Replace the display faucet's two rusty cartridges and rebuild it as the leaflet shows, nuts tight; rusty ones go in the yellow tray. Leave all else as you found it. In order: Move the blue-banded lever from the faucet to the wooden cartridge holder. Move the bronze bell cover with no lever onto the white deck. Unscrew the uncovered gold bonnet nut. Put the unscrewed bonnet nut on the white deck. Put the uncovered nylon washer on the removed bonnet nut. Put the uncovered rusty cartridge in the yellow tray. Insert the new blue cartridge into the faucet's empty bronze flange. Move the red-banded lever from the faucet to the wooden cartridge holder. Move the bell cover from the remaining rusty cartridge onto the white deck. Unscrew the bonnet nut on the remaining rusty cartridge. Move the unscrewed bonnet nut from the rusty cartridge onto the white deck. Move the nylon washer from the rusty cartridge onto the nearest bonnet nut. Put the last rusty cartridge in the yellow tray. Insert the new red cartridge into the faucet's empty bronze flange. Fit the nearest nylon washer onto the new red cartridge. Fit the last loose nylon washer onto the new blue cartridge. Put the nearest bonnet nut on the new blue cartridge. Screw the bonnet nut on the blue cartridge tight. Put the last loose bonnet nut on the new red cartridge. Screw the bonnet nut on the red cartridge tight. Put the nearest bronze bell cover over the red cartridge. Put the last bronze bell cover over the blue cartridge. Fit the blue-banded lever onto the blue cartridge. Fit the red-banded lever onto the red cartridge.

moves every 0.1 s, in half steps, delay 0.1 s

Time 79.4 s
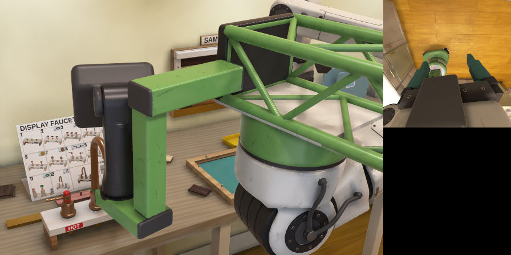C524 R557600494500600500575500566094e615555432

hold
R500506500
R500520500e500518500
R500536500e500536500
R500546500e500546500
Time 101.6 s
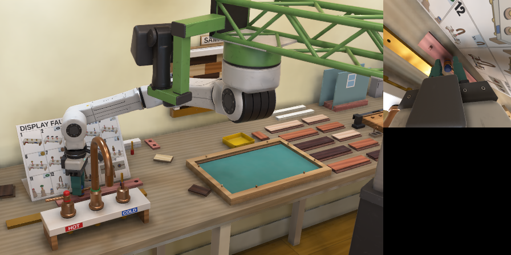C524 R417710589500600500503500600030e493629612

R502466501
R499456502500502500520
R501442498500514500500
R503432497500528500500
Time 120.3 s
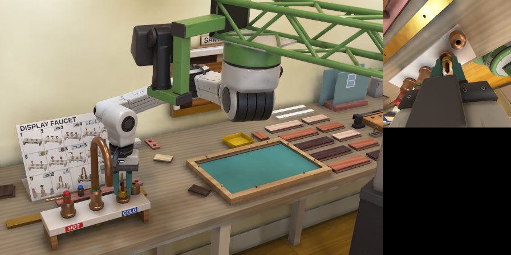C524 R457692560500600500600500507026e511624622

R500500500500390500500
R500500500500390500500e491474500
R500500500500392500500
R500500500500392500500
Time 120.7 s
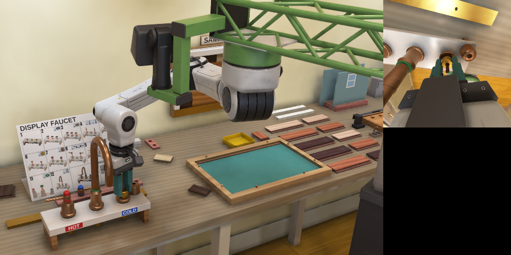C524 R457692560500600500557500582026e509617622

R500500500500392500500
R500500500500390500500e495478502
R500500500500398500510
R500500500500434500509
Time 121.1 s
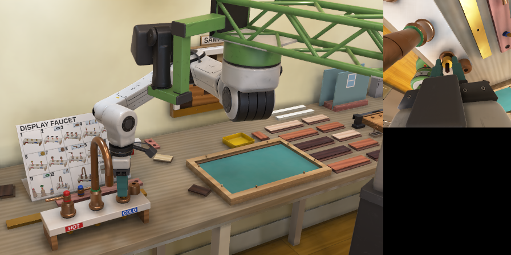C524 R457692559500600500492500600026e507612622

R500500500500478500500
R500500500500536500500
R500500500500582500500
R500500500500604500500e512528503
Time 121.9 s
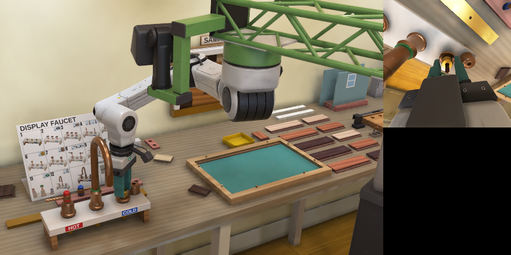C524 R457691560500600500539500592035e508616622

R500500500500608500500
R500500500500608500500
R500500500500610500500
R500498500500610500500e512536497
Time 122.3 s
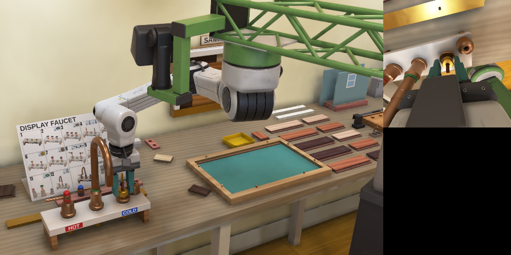C524 R457692559500600500593500537035e510622622

R500498500500602500465
R500500500500566500500
R501500498500522500500
R500500500500464500500
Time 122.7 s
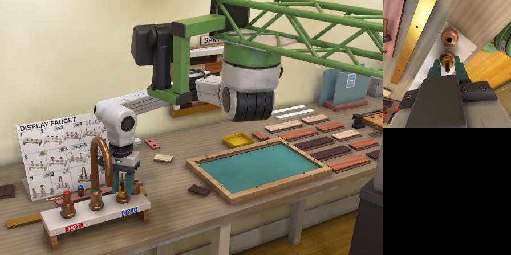C524 R457692559500600500596500471032e512628621

R500500500500416500500
R500500500501394503500e493468506
R500500500499390502500
R500500500500390500500
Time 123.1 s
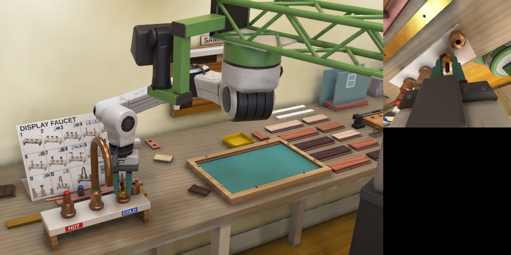C524 R457692559500600500600500507026e511624622

R500500500500392500500e492470503
R500500500500392500500
R500500500500392500500
R500500500500390500500e493476501
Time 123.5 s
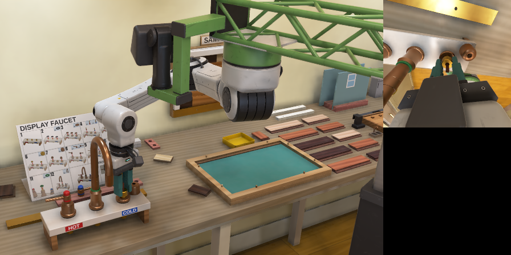C524 R457691559500600500557500582026e508617622

R500500500500390500500
R500500500500392500500
R500500500500398500510
R500500500500432500500
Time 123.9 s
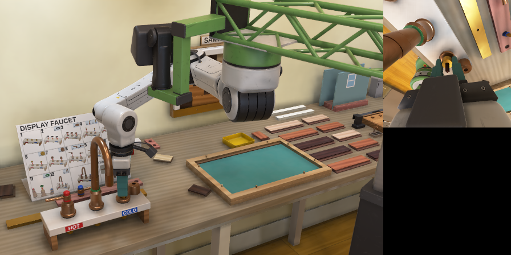C524 R457691560500600500482500598026e507611622

R498500499500478500500
R498500499500538500500e505514503
R500500500500582500500
R500500500500604500500
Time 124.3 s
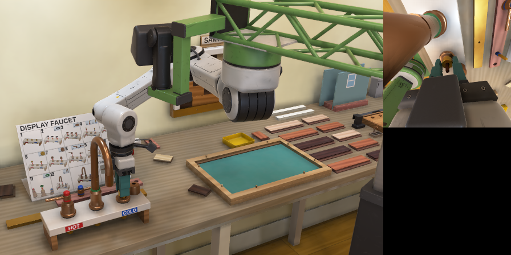C524 R457691559500600500464500593033e506610622

R500500500500610500500
R500500500500610500500e511534501
R500500500499608502500
R501498498499608502500
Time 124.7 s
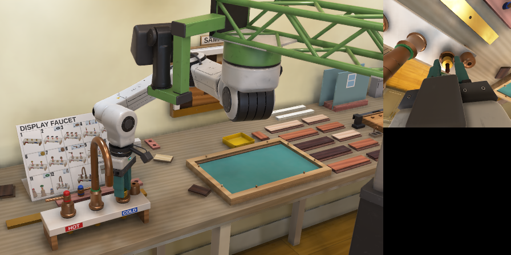C524 R457692559500600500530500595036e508616622

R502498501500608500500
R500500500500610500500e510532498
R500500500500610500500
R501500498500608500500
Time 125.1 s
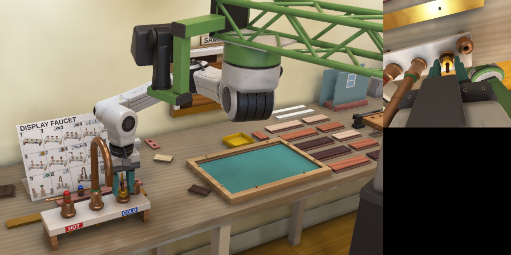C524 R457692560500600500593500537036e510622622

R500500500500602500464
R500500500500568500500e510526498
R500498500500528500500
R500500500500506500500
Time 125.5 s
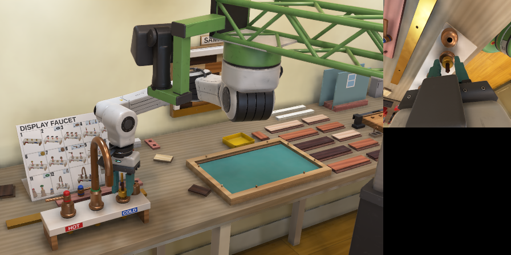C524 R457692559500600500595500470036e512628621

R500500500
hold
hold
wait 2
R500500500500456500500
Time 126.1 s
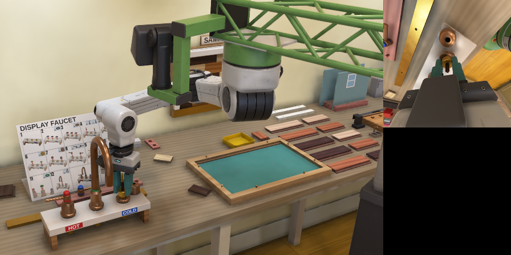C524 R457691559500600500595500468026e512628621

R500500500500412500500
R500500500500392500500
R500500500500392500500e492474503
R500500500500392500500
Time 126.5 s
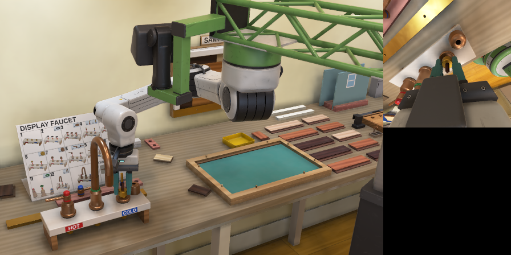C524 R457691559500600500599500517026e510623622

R500500500500392500500
R500500500500390500500
R500500500500390500500
R500500500500392500500e490478498
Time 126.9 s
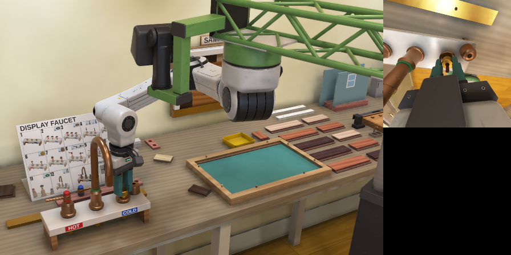C524 R457691559500600500557500582026e509617622

R500500500500392500500
R500500500500392500500
R500500500500398500510
R500500500500432500509
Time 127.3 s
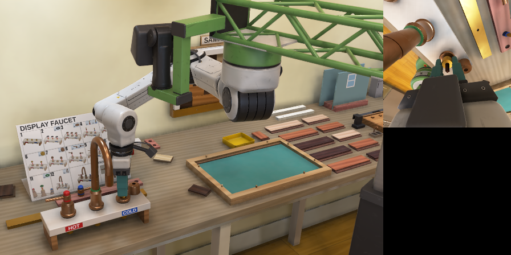C524 R457691559500600500482500598026e507611622

R500500500500478500500
R500500500500536500500e503514499
R500500500500582500500
R500500500500604500500
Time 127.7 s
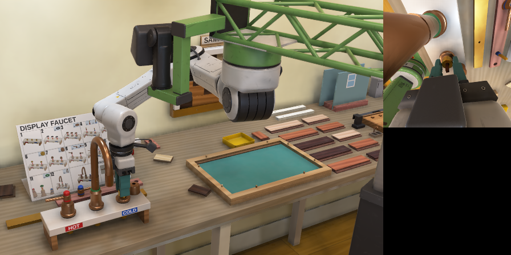C524 R457691559500600500464500593033e506610622

R500500500500610500500e509530500
R500500500500610500500
R501500498500608500500
R501498498500608500500
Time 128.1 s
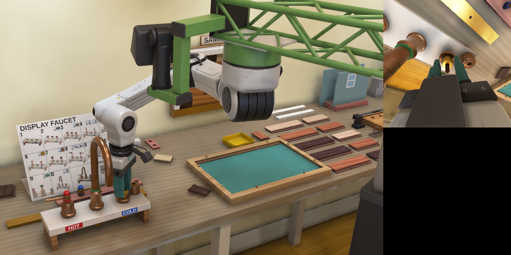C524 R457692560500600500540500592035e508616622

R500500500500610500500e510532498
R500500500500610500500
R500500500500608500500
R500500500500608500500e511534496
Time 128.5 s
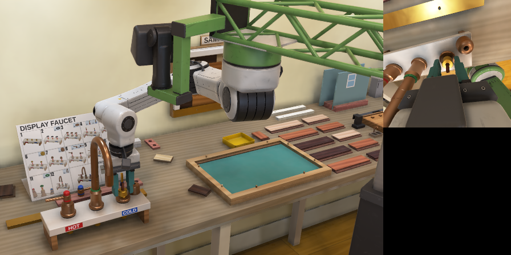C524 R457692559500600500589500545035e510622622

R500498500500602500465
R500500500500568500500
R500500500502522501500
R502500501502462501500
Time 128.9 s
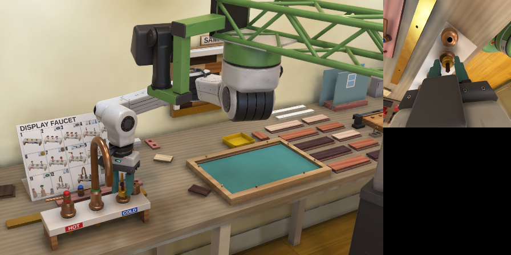C524 R457692559500600500595500470035e512628621

R501498498500416500500e494478504
R500498500500394500500
R500498500500390500500
R500498500500390500500
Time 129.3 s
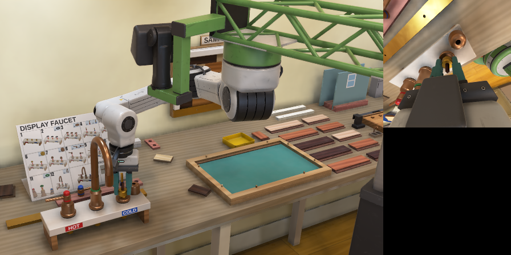C524 R457692559500600500599500517026e511624622

R500498500500392500500e492472503
R500498500500392500500
R500498500500392500500
R500498500500390500500
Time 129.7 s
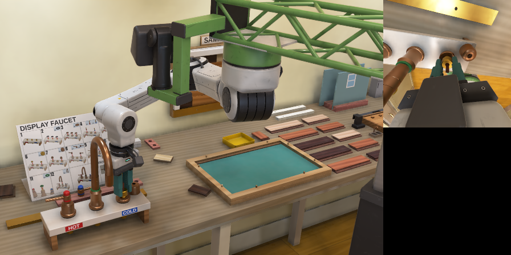C524 R457692559500600500557500582026e509617622

R500500500500390500500
R500500500500392500500e492478498
R500500500500398500510
R500500500500432500509
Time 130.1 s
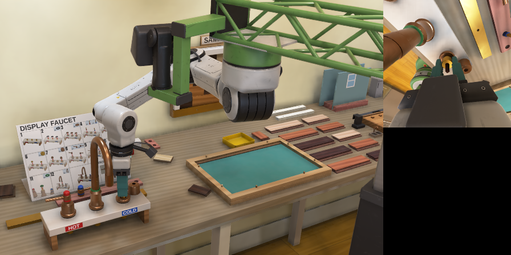C524 R457692559500600500482500598026e506611622

R500500500500478500500
R500500500500538500500
R500500500500582500500e508524502
R500500500500604500500
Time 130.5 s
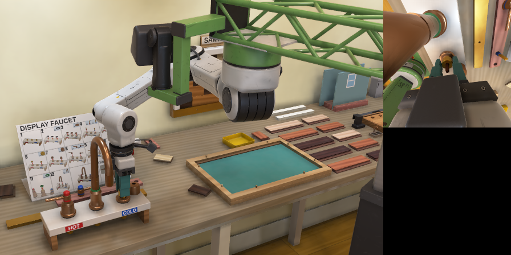C524 R457692559500600500464500593033e506610622

R500498500500608500500
R500498500500610500500
R501500498500610500500e511532501
R500500500500608500500
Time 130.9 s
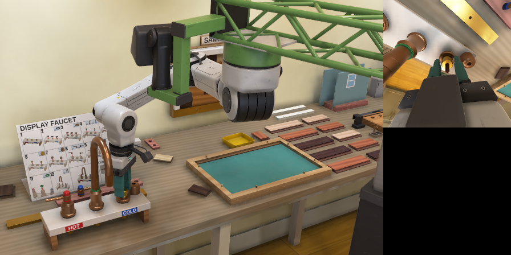C524 R457692560500600500539500592035e508615622

R500500500500608500500
R500498500500608500500
R500500500500610500500e512538497
R500500500500610500500
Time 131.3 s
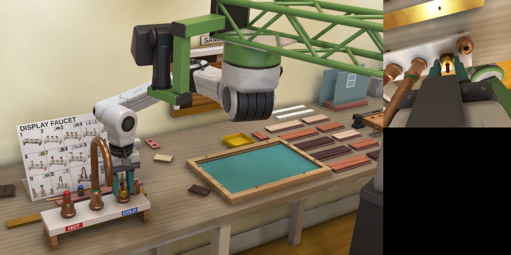C524 R457692559500600500593500537035e510621622

R501500498500602500465
R501500498500566500500
R500498500500522500500
R500498500502464501500
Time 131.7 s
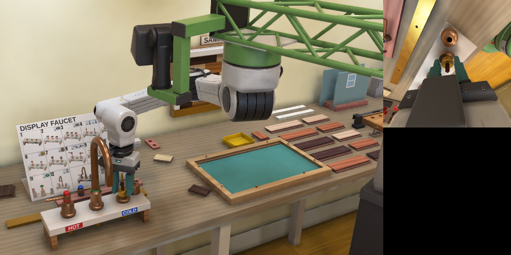C524 R457692559500600500596500471035e512628621

R500500500502416501500e490476502
R500500500500394500500
R500500500500392500500
R500500500500392500500
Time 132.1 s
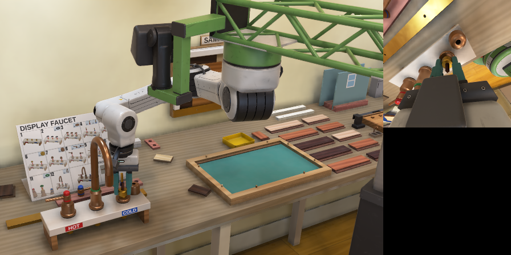C524 R457691559500600500599500517026e510623622

R500500500500392500500e491474500
R500500500500390500500
R500500500500390500500
R500500500500392500500
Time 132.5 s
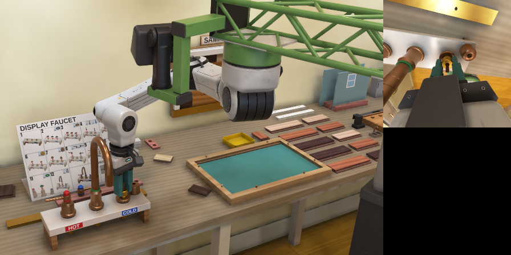C524 R457691559500600500557500582026e509617622

R500500500500392500500e492480498
R500500500500390500500
R500500500500398500510
R498500499502434501509
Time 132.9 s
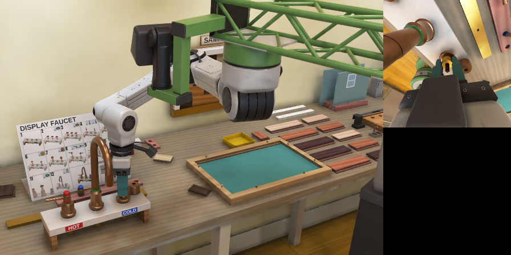C524 R457691560500600500482500598026e507611622

R498500499502472501500
R500500500500492500500
hold
hold
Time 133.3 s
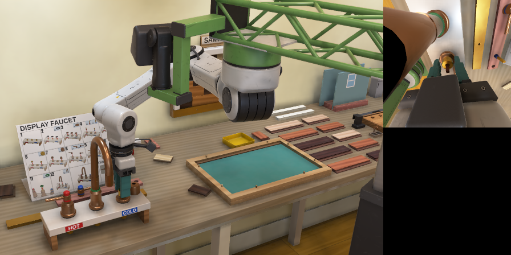C524 R457691559500600500453500588036e506609622

hold
hold
hold
R500500500500544500500
R500500500500588500500e508524502
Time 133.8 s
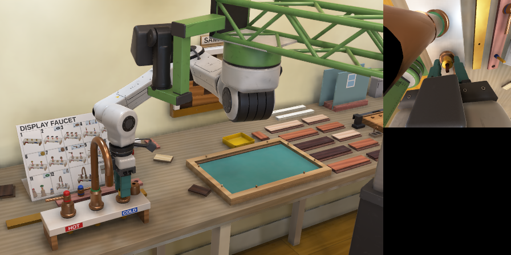C524 R457691559500600500455500590035e506609622

R500500500500608500500
R501500498500608500500
R500500500500608500500
R500500500500608500500e511530501
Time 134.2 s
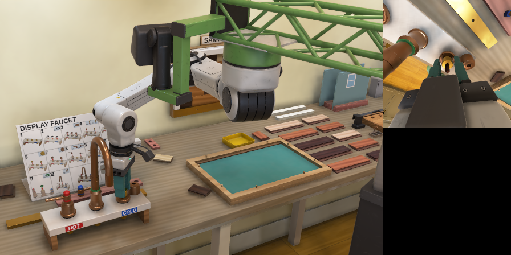C524 R457692559500600500530500595035e507614622

R500498500500610500500
R501498498500610500500
R500500500500608500500
R500500500500608500500e512534499
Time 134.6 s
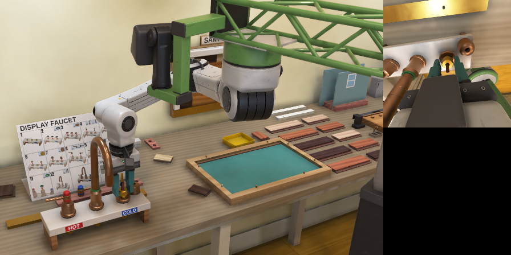C524 R457691559500600500584500554035e509619622

R500500500500608500500
R500498500500602500465
R500500500500568500500
R501500498500522500500
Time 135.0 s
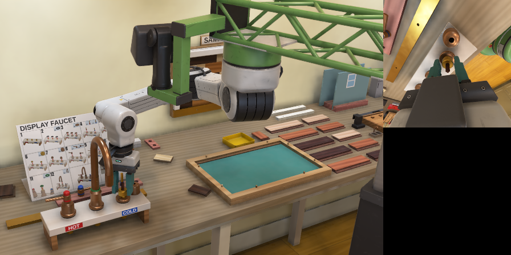C524 R457692559500600500598500480035e511626622

R501500498500464500500e499494502
R501498498500418500500
R500498500500396500500
R500500500500392500500
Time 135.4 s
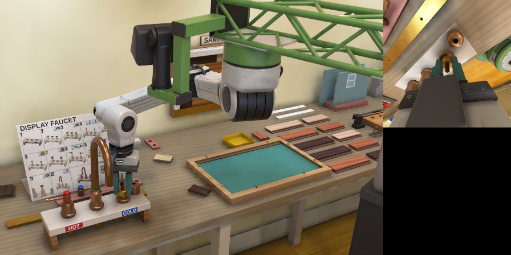C524 R457692559500600500600500507026e511625622

R500500500500394500500e492472503
R500500500500394500500
R500500500499392502500
R500498500499400502500e494478499
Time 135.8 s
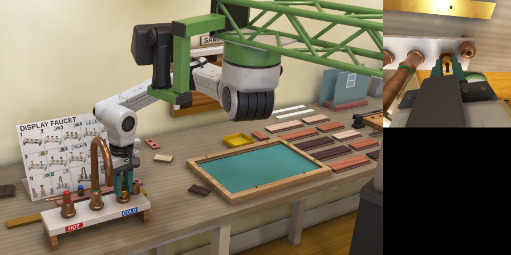C524 R457692559500600500574500568026e509618622

R500496500500436500500
R498492499
R498492499499496502500
hold
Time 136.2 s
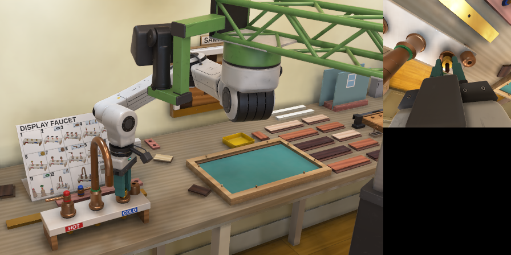C524 R458692559500600500534500594026e508615622

hold
R498492499500454500500
R498492499500408500500
R498492499499390502500
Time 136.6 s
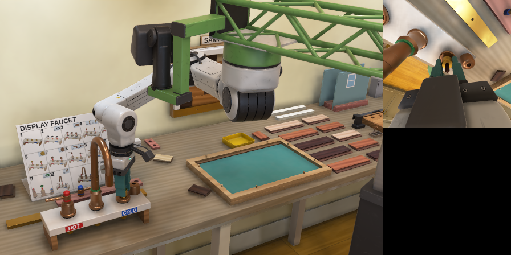C524 R458692559500600500512500599026e507614622

R498492499499396502500e497478501
R498492499500432500500
R498492499500472500500
hold
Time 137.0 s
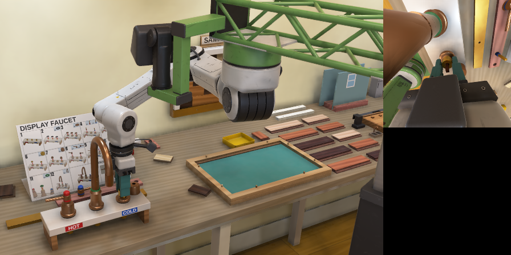C524 R458692560500600500455500589026e506609622

hold
R498496499499500502510
R498498499499506502509
R498498499500538500500
R498500499500572500500
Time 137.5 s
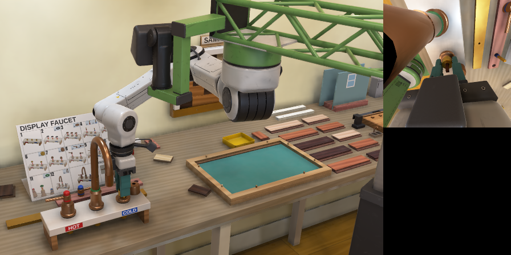C524 R458692560500600500455500589026e506609622

R500500500499590502500
R503500499499592502500e514524504
R501498498500592500500
R500500500500592500500
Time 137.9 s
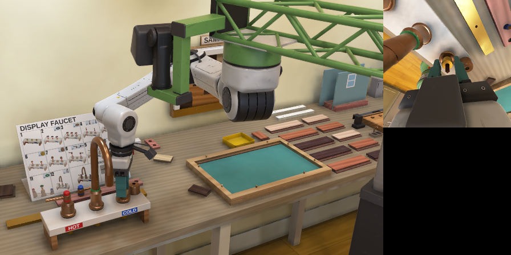C524 R457691559499600500511500599035e507613622

R500500500500592500500e507526499
R502498501500592500500
R501500498498592499500
R500500500500586500465
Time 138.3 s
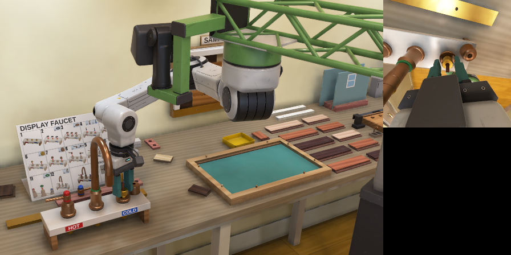C524 R457691559500600500564500576035e509618622

R500500500500558500500
R500498500500526500500
hold
hold
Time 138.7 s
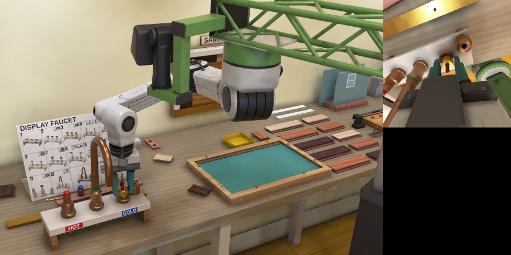C524 R457691559500600500594500535035e510621622

R500496500
R500494500500492500500
R500492500500454500500e499492502
R500492500500412500500
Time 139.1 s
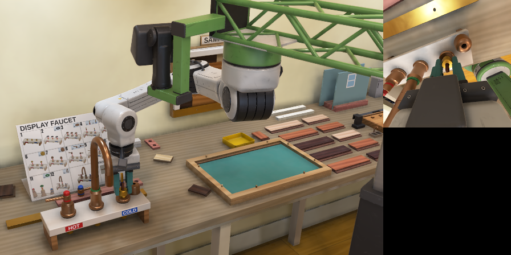C524 R457691559500600500594500535026e510620622

R500492500500392500500
R500492500500396500500
R500492500500432500500
hold
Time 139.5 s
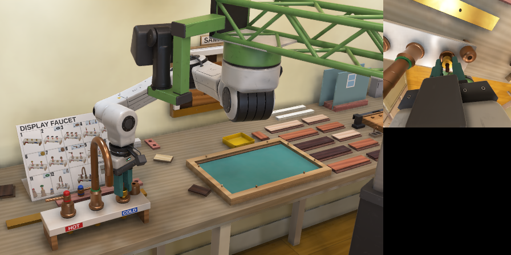C524 R457691559500600500549500587026e508616622

hold
hold
R500492500500454500500
R500492500500408500500e496482500
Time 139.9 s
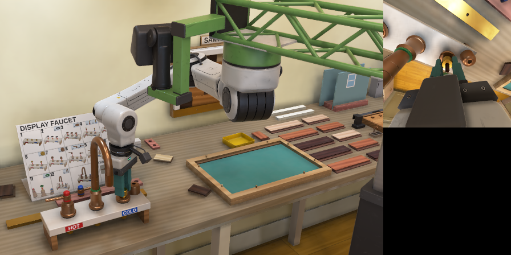C524 R457691559500600500539500592026e508615622

R500496500500390500500
R501502498500396500500
R500500500500432500500
hold
